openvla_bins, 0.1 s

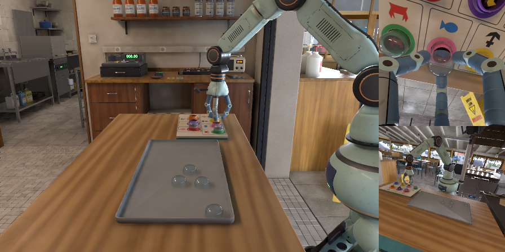R 117 -43 1232, 0 95 30, 25 -29 92, 36, tips 0 -28 146, 21 13 145, -23 13 146. Base. Camera 389, -1 -96 -30

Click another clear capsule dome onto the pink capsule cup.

128 130 129 128 128 128 39 128 128 128 128 128 128 128 128 128 128 128 128
